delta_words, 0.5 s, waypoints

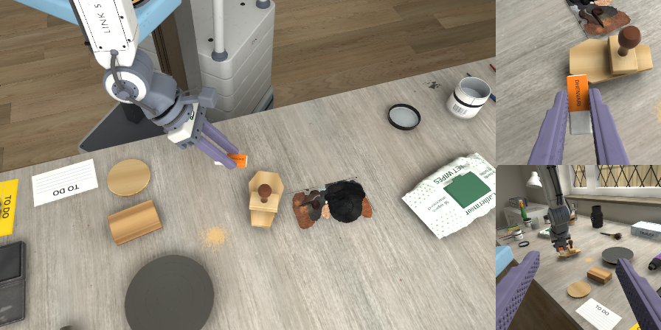R -583 366 511, 93 10 -36, -37 21 -90, 80. L -36 603 412, 59 80 -6, -11 0 -99, 21. Camera 690, 0 84 55, 100 1 0

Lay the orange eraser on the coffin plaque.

R right 0 L right 70 down 17 near 19 cw 2 close 21
